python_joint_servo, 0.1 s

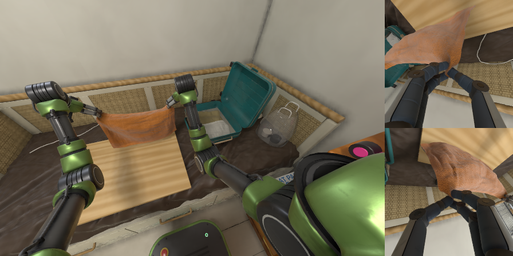R joints -8 44 98 -13 -100 -104, 739 -94 345, 43 50 -75, -53 81 24, 0, tips 0 -1 142, 12 12 144, -12 5 148. L joints 12 53 83 -1 -97 -120, 771 294 347, 33 -48 -81, 53 81 -26, 0, tips 0 5 145, 12 -8 146, -12 -6 148. Torso joints 308. Base. Head -18 46. Camera 112 -24 793, 66 -21 -72, -31 -95 0
right.servo_j([-0.136, 0.766, 1.717, -0.233, -1.749, -1.815])
right.gripper.move(0.000)
right.move_thumb(0.000, -0.001, 0.142)
right.move_index(0.012, 0.012, 0.144)
right.move_middle(-0.012, 0.005, 0.148)
left.servo_j([0.212, 0.921, 1.445, -0.019, -1.701, -2.096])
left.gripper.move(0.000)
left.move_thumb(0.000, 0.005, 0.145)
left.move_index(0.012, -0.008, 0.146)
left.move_middle(-0.012, -0.006, 0.148)
torso.move(0.308)
base.move(0.000, 0.000, 0.000)
head.move(-0.313, 0.803)

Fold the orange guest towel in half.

right.move_thumb(0.000, 0.019, 0.128)
right.move_index(0.012, -0.004, 0.137)
right.move_middle(-0.012, -0.021, 0.133)
left.move_thumb(0.000, -0.021, 0.128)
left.move_index(0.012, 0.015, 0.134)
left.move_middle(-0.012, 0.021, 0.133)
